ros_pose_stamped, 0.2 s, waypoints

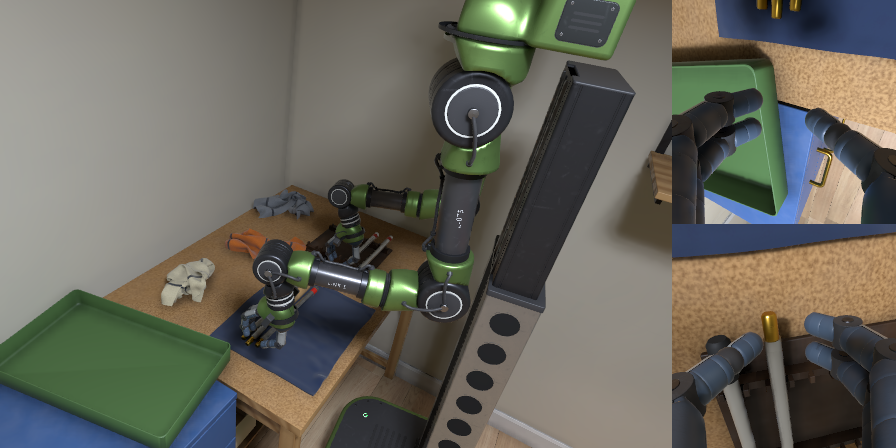R 362 -177 80, 19 -2 -98, 97 -15 19, 29, tips 0 -24 145, 12 23 146, -12 23 147. L 394 288 143, 42 -6 -91, -90 13 -43, 30, tips 0 24 146, 12 -23 146, -12 -23 146. Base. Camera 36 956 939, 25 -81 -52, -92 -37 13
right_pose: {position: {x: 0.3615, y: -0.1766, z: 0.0803}, orientation: {x: 0.755, y: 0.649, z: 0.065, w: 0.068}}
right_gripper: {position: 0.0292}
right_thumb: {thumb_x: 0.0000, thumb_y: -0.0238, thumb_z: 0.1454}
right_index: {index_x: 0.0115, index_y: 0.0226, index_z: 0.1465}
right_middle: {middle_x: -0.0115, middle_y: 0.0225, middle_z: 0.1468}
left_pose: {position: {x: 0.3945, y: 0.2876, z: 0.1431}, orientation: {x: -0.640, y: 0.737, z: -0.165, w: 0.142}}
left_gripper: {position: 0.0301}
left_thumb: {thumb_x: 0.0000, thumb_y: 0.0241, thumb_z: 0.1457}
left_index: {index_x: 0.0115, index_y: -0.0232, index_z: 0.1464}
left_middle: {middle_x: -0.0115, middle_y: -0.0232, middle_z: 0.1464}
base: {forward: 0.0000, left: 0.0000, turn_left: 0.000}

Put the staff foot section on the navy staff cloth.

right_pose: {position: {x: 0.3351, y: -0.2293, z: 0.0788}, orientation: {x: 0.755, y: 0.650, z: 0.053, w: 0.064}}
right_gripper: {position: 0.0289}
right_thumb: {thumb_x: 0.0000, thumb_y: -0.0240, thumb_z: 0.1454}
right_index: {index_x: 0.0115, index_y: 0.0221, index_z: 0.1464}
right_middle: {middle_x: -0.0115, middle_y: 0.0222, middle_z: 0.1467}
left_pose: {position: {x: 0.3943, y: 0.2876, z: 0.1433}, orientation: {x: -0.640, y: 0.737, z: -0.165, w: 0.143}}
left_gripper: {position: 0.0300}
left_thumb: {thumb_x: 0.0000, thumb_y: 0.0240, thumb_z: 0.1458}
left_index: {index_x: 0.0115, index_y: -0.0236, index_z: 0.1460}
left_middle: {middle_x: -0.0115, middle_y: -0.0238, middle_z: 0.1465}
base: {forward: 0.0002, left: 0.0000, turn_left: 0.000}
